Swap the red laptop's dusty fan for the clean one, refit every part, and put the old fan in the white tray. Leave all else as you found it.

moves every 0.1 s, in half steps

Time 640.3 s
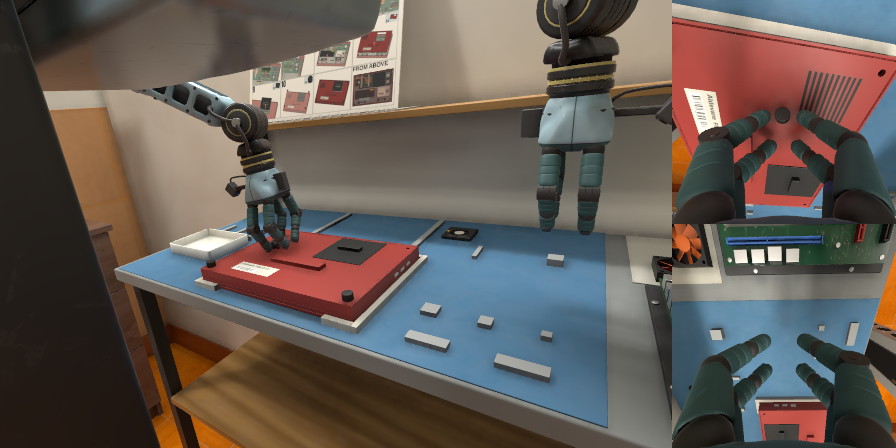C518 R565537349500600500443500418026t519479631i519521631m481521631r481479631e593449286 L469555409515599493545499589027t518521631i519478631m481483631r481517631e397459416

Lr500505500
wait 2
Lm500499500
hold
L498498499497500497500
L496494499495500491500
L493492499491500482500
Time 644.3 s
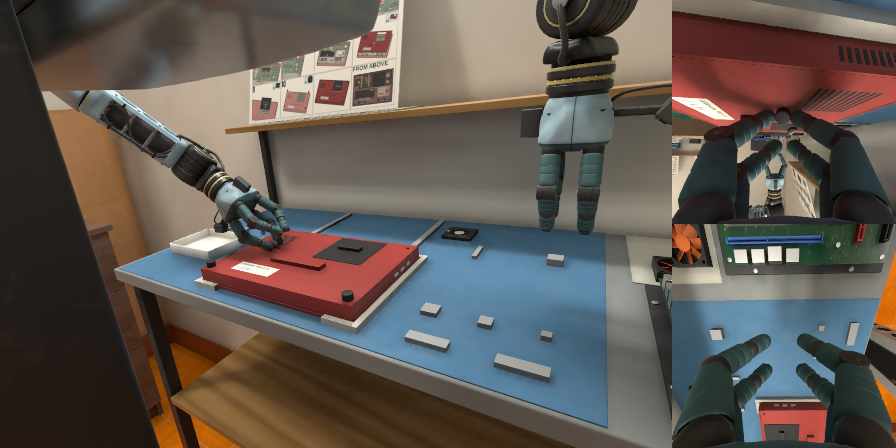C518 R565537349500600500443500418026t519479631i519521631m481521631r481479631e593449286 L466553410570562465545500589014t518514631i519483632m481491631r481511631e382462405

Lm500505500r500495500
Lr500495500
Lm500501500r500497500
Lt500496499i500508498m500507497r500494497
Lt500491497i500514495m500513493r500488493
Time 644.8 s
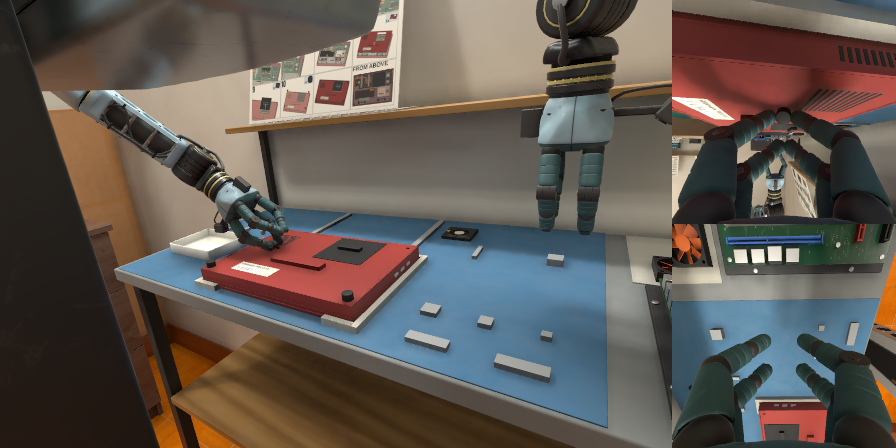C518 R565537349500600500443500418026t519479631i519521631m481521631r481479631e593449286 L466553410570562465545500589012t518514631i519485631m481494631r481507631e382462405

Lt500488495i500518492m500518490r500483490
Lr500484491
Li500517493
Lr500484492
Lt500493497i500512495m500512494r500489495
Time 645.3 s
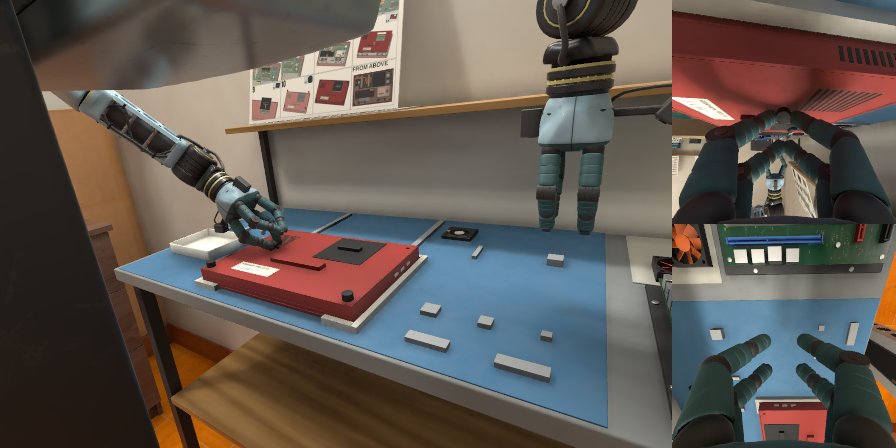C518 R565537349500600500443500418026t519479631i519521631m481521631r481479631e593449286 L466553410570562465545500589010t518512630i519486631m481495631r481506630e382462405

Lt500496499i500507498m500507497r500494498
Lr500493497
hold
L498498499502500501500
L500494497505504509500
L501488496510510519500
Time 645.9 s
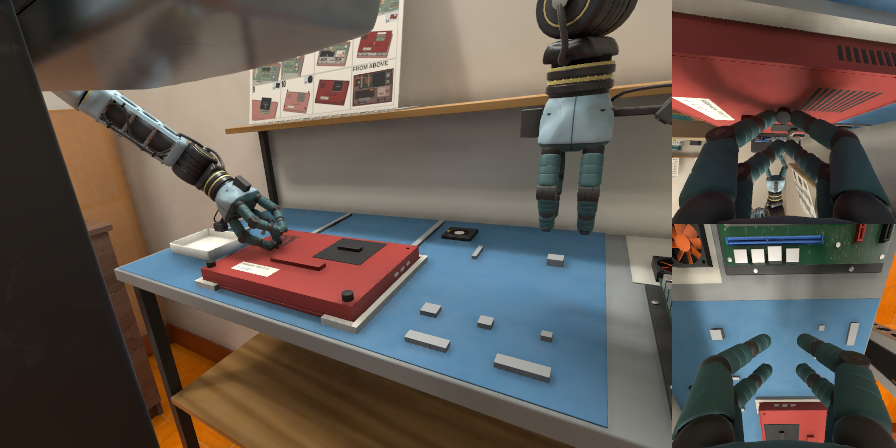C518 R565537350500600500443500418026t519479631i519521631m481521631r481479631e593449286 L466553410568564465546500589011t518513631i519486631m481495631r481507631e382462405

L504486495520522532500
L504488495530536542500
L504490498541548551500t500494498i500510497m500510496r500491496
L503492503547558554500t500493497i500512495m500511494r500489495e548482542
L496494512553568549500t500492497i500513495m500513494r500487494e559484545
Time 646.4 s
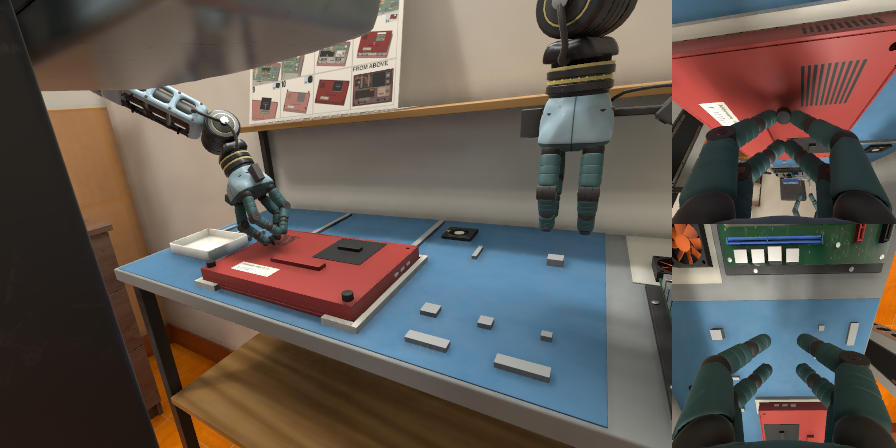C518 R565537349500600500443500418026t519479631i519521631m481521631r481479631e593449286 L466551409535588468570498571011t518513631i519486631m481495631r481507631e386459409

L489496517557578538500t500490496i500515494m500515492r500486493e557482541
L482500522556586533500i500516493m500516492r500484492e550490533
L480500525554592529500t500489495i500517492m500517491r500483491e544490528
L476500532543598520500e532498518
L473500540531602510500e511498506
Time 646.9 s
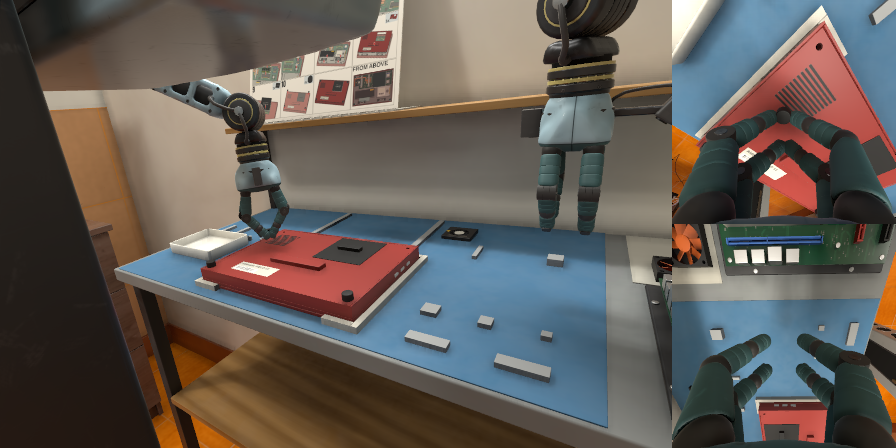C518 R565537349500600500443500418026t519479631i519521631m481521631r481479631e593449286 L462552415503600492599498516010t518512630i519486631m481496631r481506631e395457415

L468500549519606502500e491498495
L466498555513608500500e486500491
L465498559508608499500e482494490
L465498562507608498500
L467498566506608499500
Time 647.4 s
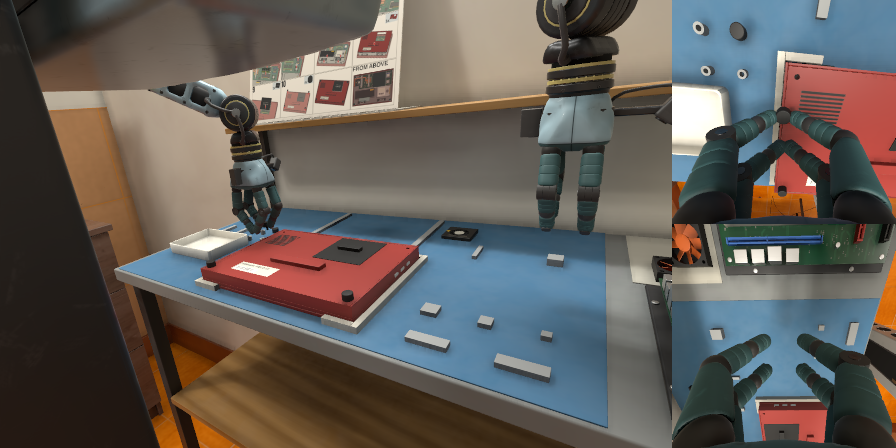C518 R565537349500600501443500418026t519479631i519521631m481521631r481479631e593449286 L455552427500600499582499443010t518512630i519486631m481496631r481506631e392456413

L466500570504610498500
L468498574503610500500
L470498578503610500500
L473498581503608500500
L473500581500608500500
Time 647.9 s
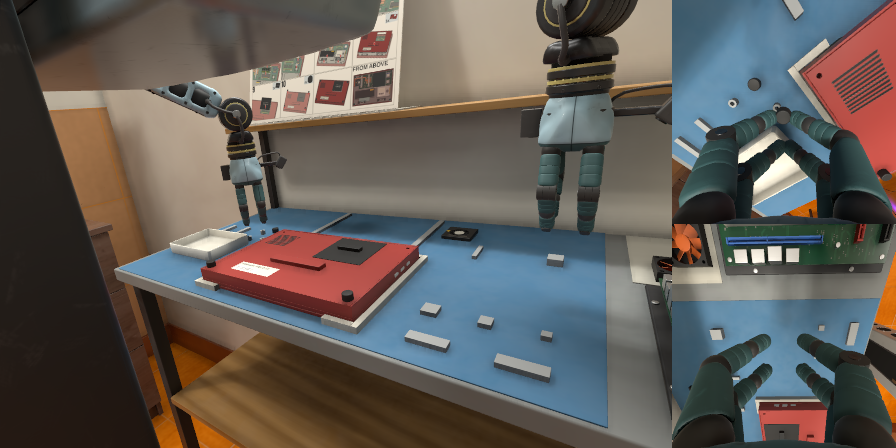C518 R565537349500600501443500418026t519479631i519521631m481521631r481479631e593449286 L449552443500600500520500402010t518512630i519486631m481496631r481506631e391456413

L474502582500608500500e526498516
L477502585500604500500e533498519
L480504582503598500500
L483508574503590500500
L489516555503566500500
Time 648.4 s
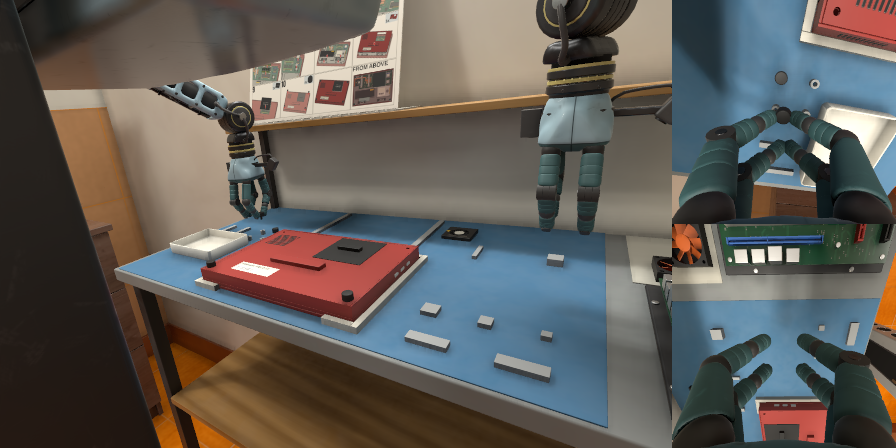C518 R565537350500600501443500418026t519479631i519521631m481521631r481479631e593449286 L445553460500600500453500412010t518512630i519486631m481496631r481506631e396456416

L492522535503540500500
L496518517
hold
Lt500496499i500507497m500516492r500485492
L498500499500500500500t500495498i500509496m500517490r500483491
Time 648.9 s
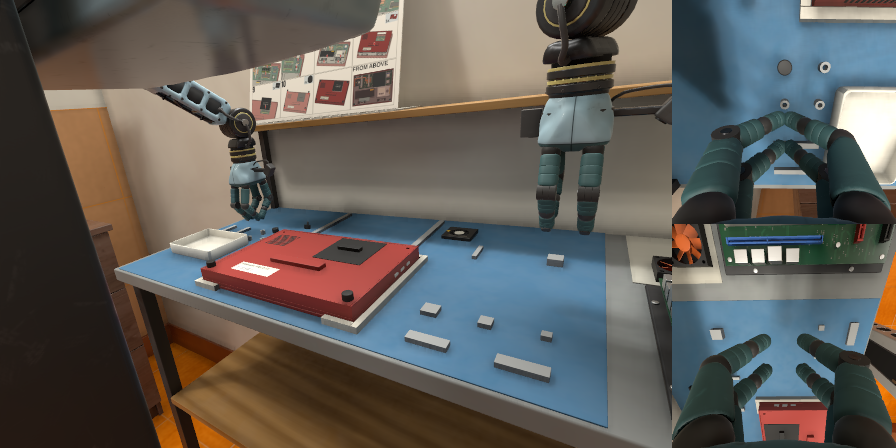C518 R565537349500600500443500418026t519479631i519521631m481521631r481479631e593449286 L444556463500600500443500418000t518506628i519494628m481496631r481507631e400458417

Lt500502503i500498503m500500501r500498500
Lt500501503i500498503
L500498497m500501500r500497500
L502494494498498499500t500510501i500490501m500488499r500510500
L508482484497492495500t500513500i500487500m500485499r500514499
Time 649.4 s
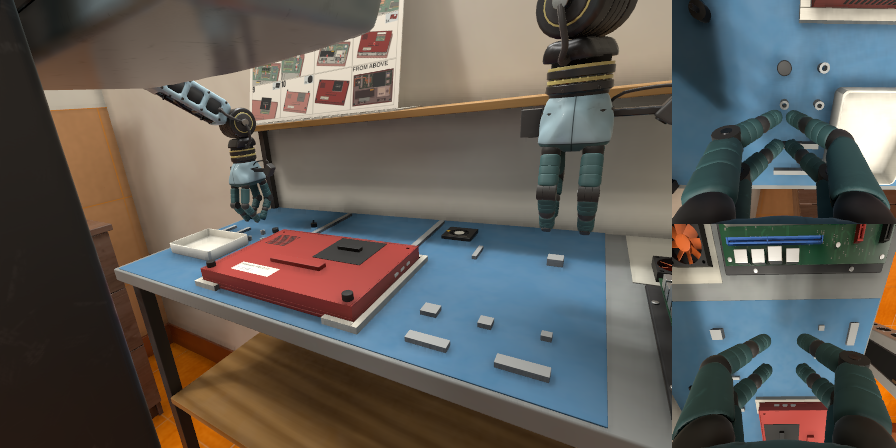C518 R565537350500600500443500418026t519479631i519521631m481521631r481479631e593449286 L444556463501600499443500418008t518513631i519488631m481489632r481511632e400458417

L518470468495486491500i500488500
L529468449495486491500
L536472437495488493500r500503500
L539482433
L534490443
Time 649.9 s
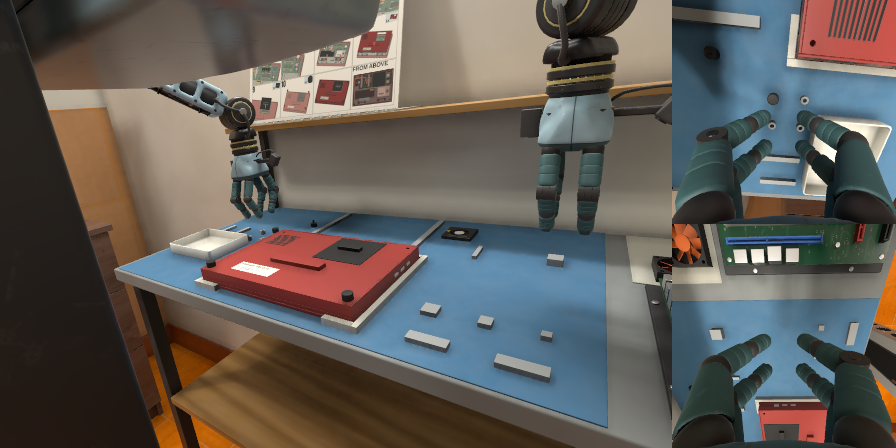C518 R565537349500600500443500418026t519479631i519521631m481521631r481479631e593449286 L451551453505600497450500413026t518521631i519479631m481479631r481521631e395456415

L522496461
L509498479498500499500
L502498491
hold
hold
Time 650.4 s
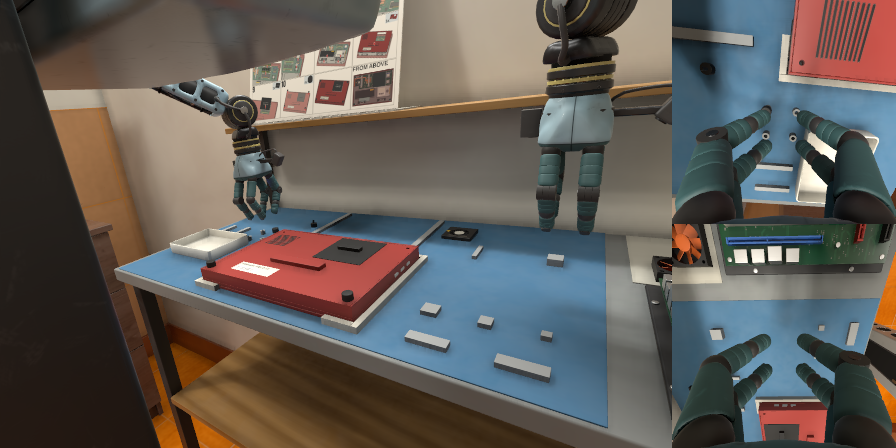C518 R565537350500600500443500418026t519479631i519521631m481521631r481479631e593449286 L453550449506600496450500413026t518521631i519479631m481479631r481521631e394456415

L507498501511506512500i500501500m500501500
L519496502522512523500
L530496504540518540500
L539496509551524552500
L549496516559526561500
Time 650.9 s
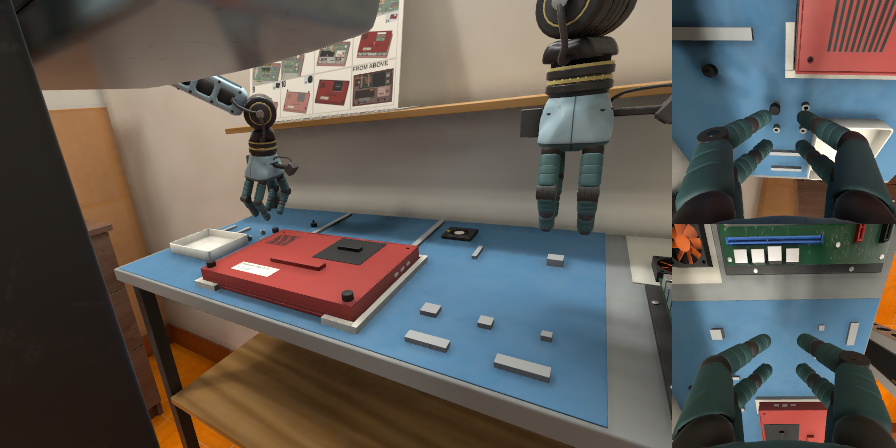C518 R565537350500600500443500418026t519479631i519521631m481521631r481479631e593449286 L456550450488598513442504418025t518521631i519479631m481480631r481521631e402455419

L555500521559528566500e647524535
L558504527558526568500e670536522
L561508529554524567500e672550504
L564514532542518553500e657552488
L566520533529514537500
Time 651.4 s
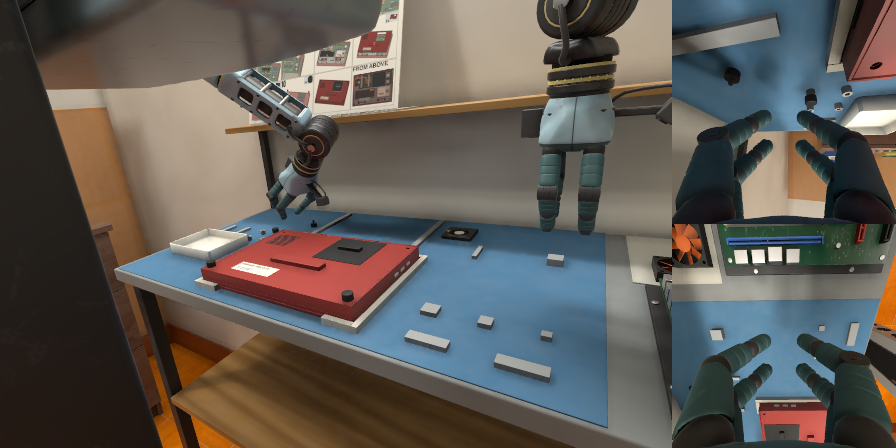C518 R566537349500600500443500418026t519479631i519521631m481521631r481479631e593449286 L466551457454572551427502431025t518521631i519480631m481480631r481521631e433462423

L563524533519508524500
L554526531513506516500
L545526527
L536522522
L523516513
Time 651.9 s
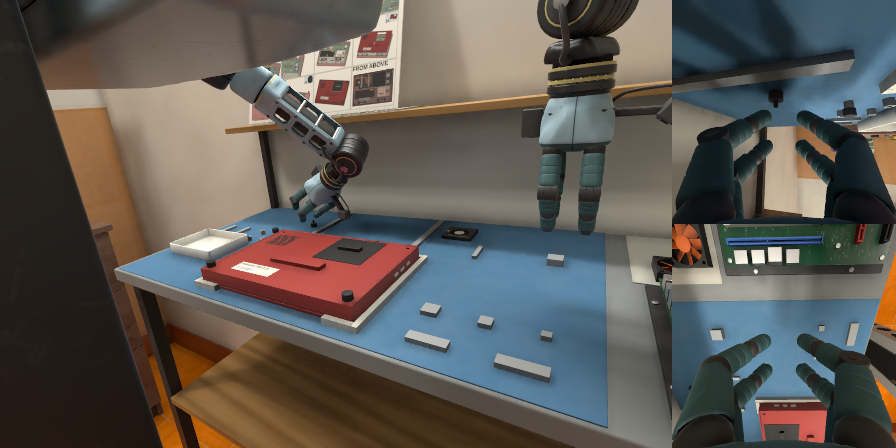C518 R566537349500600501443500418026t519479631i519521631m481521631r481479631e593449286 L477556464448562559425500434025t518521631i519480631m481480631r481521631e451471417

hold
hold
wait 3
L498498499
L500504500
L499512502
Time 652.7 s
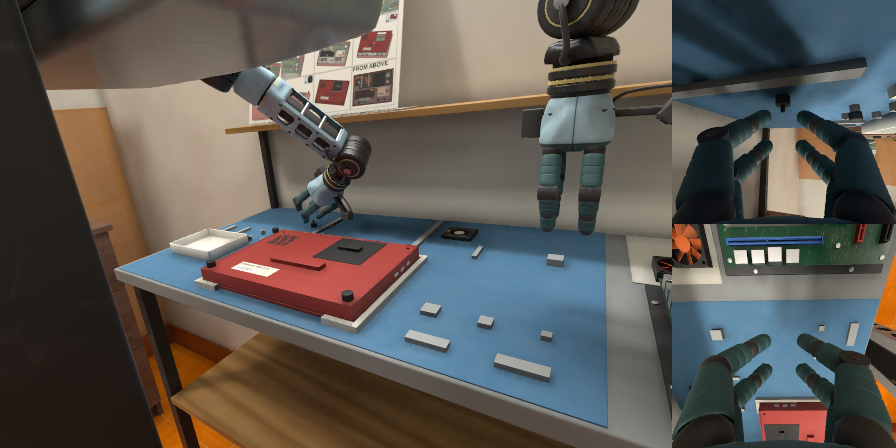C518 R566537349500600501443500418026t519479631i519521631m481521631r481479631e593449286 L479557465448562559425500434025t518521631i519480631m481480631r481521631e452472416

L499520502
L499520502
L498516499
hold
L498502499
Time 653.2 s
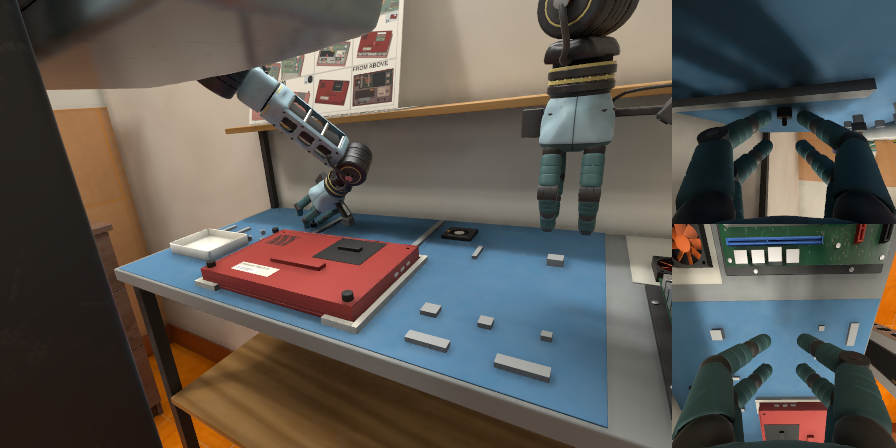C518 R566537349500600501443500418026t519479631i519521631m481521631r481479631e593449286 L479561465448562559425500434025t518521631i519480631m481480631r481521631e454475414

hold
hold
Lt500495500i500504500m500505500r500495500
hold
Lm500505500r500495500
Lt500495500i500505500m500505500r500495500
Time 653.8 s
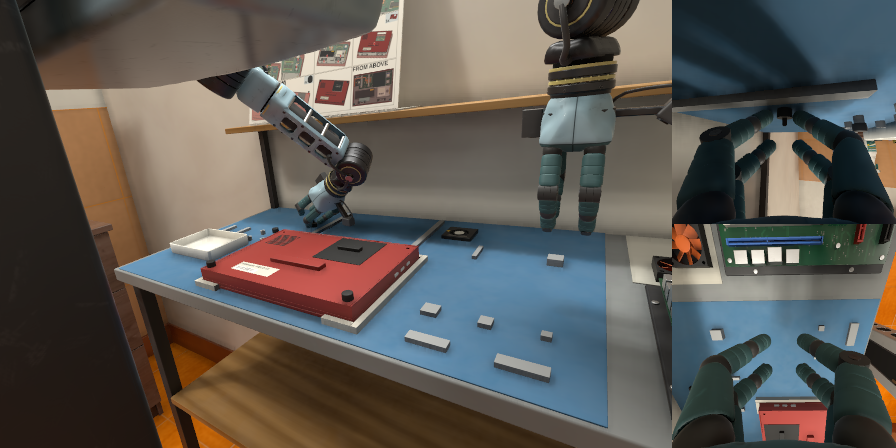C518 R566537349500600501443500418026t519479631i519521631m481521631r481479631e593449286 L479561465448561560425500434018t518516631i519482631m481484631r481517631e454475414

Lm500505500r500495500
Lt500495500i500505500m500505500r500495500
Lt501500500i500501500m500505500r500495500
Lt500501500m500505500r500495500
Lm500505500r500495500
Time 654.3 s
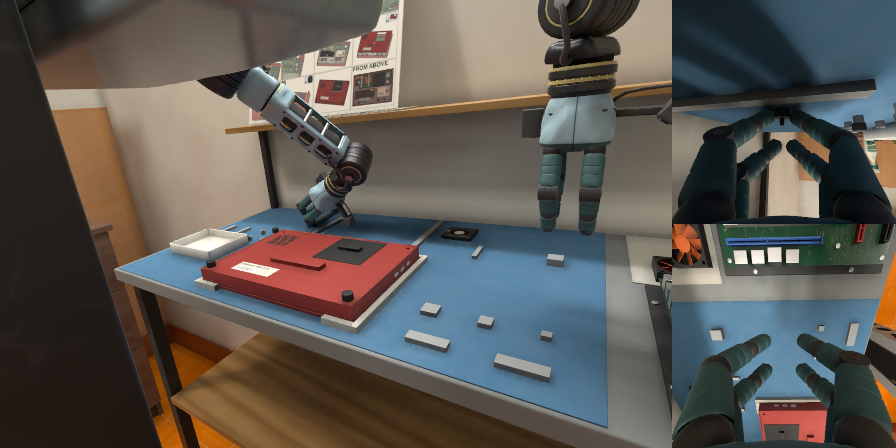C518 R566537349500600501443500418026t519479631i519521631m481521631r481479631e593449286 L479561465448562560425500434014t519513631i519483632m481491631r481510631e454475414

Lm500505500r500495500
Lt500497499i500504499m500503499r500498499
Lt500492497i500512496m500510495r500491495
Lt500488495i500519492m500517491r500484491
Lt500488495i500521491m500518490r500482490
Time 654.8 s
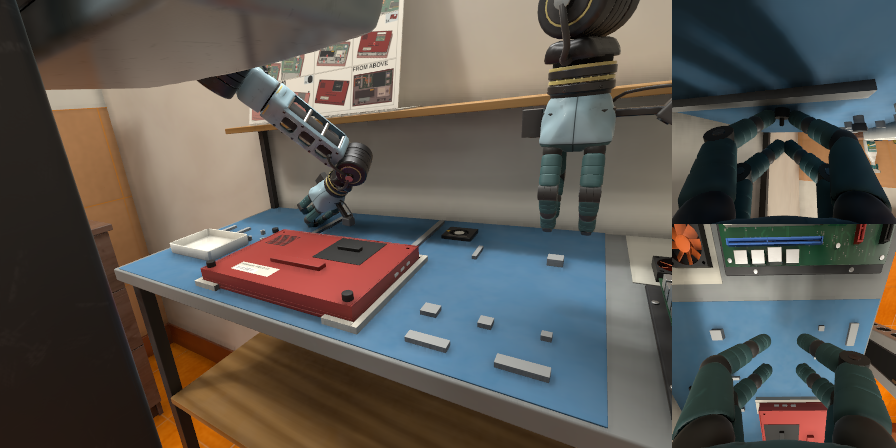C518 R566537349500600501443500418026t519479631i519521631m481521631r481479631e593449286 L479561465448562560425500434011t518512630i519484631m481495631r481507630e454475414

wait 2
L496498499
L496496499
L496492499
L496490499t500492497i500514495m500512494r500488495
Lt500496499i500509497m500507497r500493497
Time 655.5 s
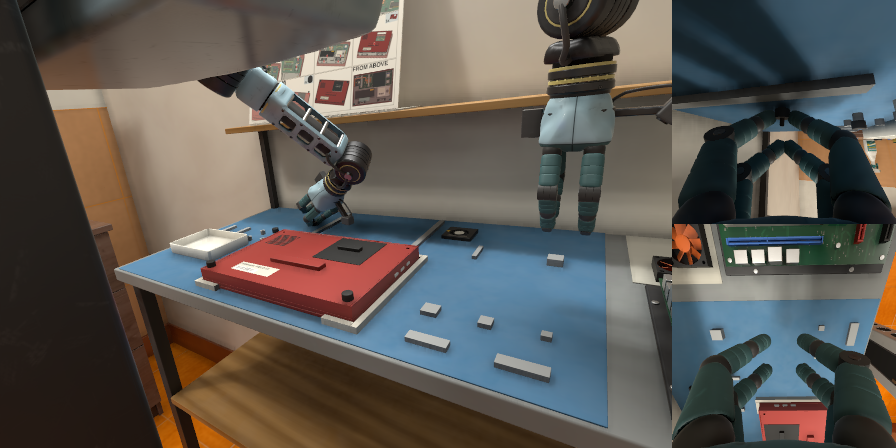C518 R566537349500600501443500418026t519479631i519521631m481521631r481479631e593449286 L479560465448562559425500434011t518511630i519485631m481495631r481506630e453475414

hold
hold
hold
L487492487498500499500
L474484471495500496500
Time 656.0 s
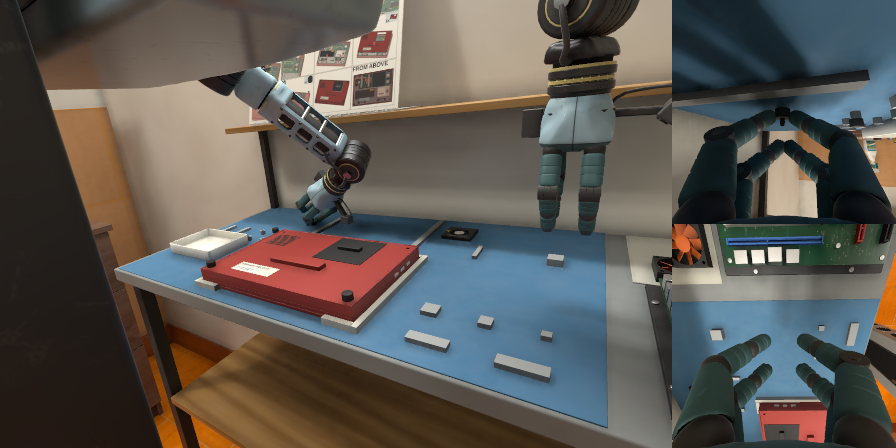C518 R566537349500600501443500418026t519479631i519521631m481521631r481479631e593449286 L479560465448562559424500434011t518512631i519485631m481495631r481507630e453474415

L459474456489498488500
L445466445480494481500t500493497i500511496m500509495r500491496
L436462433464490468500t500492497i500513495m500511494r500489495
L433462424453486456500t500491496i500515494m500513493r500487493
L436470417445482447500t500490496i500517493m500515492r500485492
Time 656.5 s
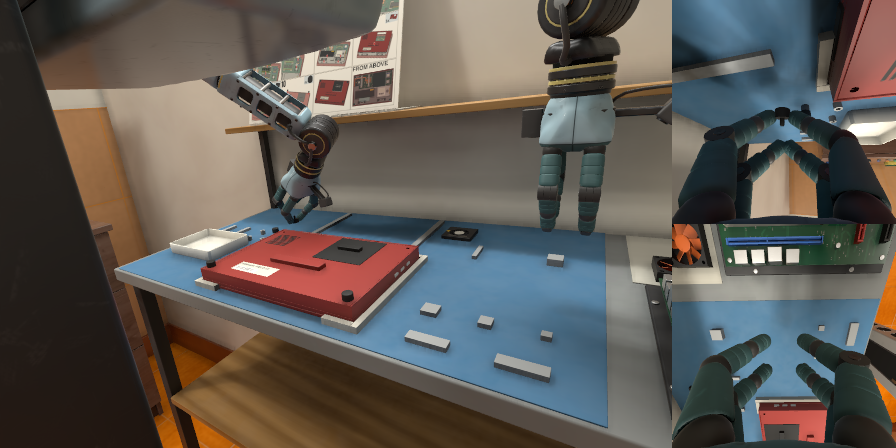C518 R566537349500600501443500418026t519479631i519521631m481521631r481479631e593449286 L467554452460581543427501431011t518511630i519485631m481495630r481506630e433462423

L443480415443482440500t500489495i500519492m500516491r500483491
L450490413441480439500t500488495i500520491m500517490r500483491
L453498412442480438500
L455504412447482439500
L454508414451484440500
